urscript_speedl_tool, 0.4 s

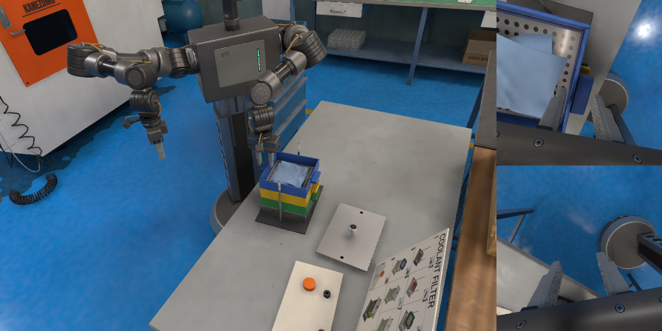R -389 749 1012, 0 100 0, -31 0 95, 49. L -14 850 1026, 0 100 0, -92 0 40, 35. Base. Camera 1041, -6 64 77, 100 9 0

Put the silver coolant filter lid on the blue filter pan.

speedl(in_tool([0.000, 0.000, 0.000, 0.00, 0.00, 0.00]), a=5) # right
rq_move(142) # right
speedl(in_tool([-0.048, -0.058, -0.135, 0.00, 0.00, 0.00]), a=5) # left
rq_move(173) # left
set_base([0.000, 0.000, 0.000])
